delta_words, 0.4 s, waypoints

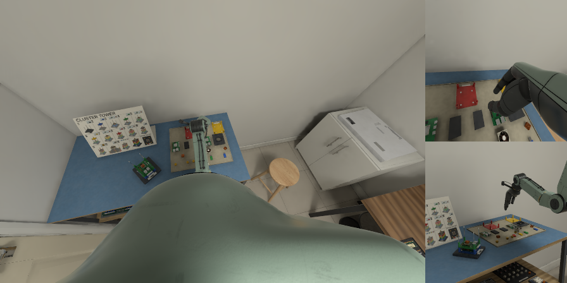R -96 769 579, -26 96 13, 43 0 90, 12, tips 19 35 149, 20 78 150, 8 52 89, -13 48 80. Base. Camera 941, 0 85 53, 100 0 0

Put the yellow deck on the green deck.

R right 56 down 16 away 38 cw 26 tipright 1 open 1t500500500i500500500m500500500r500500500 B500500500
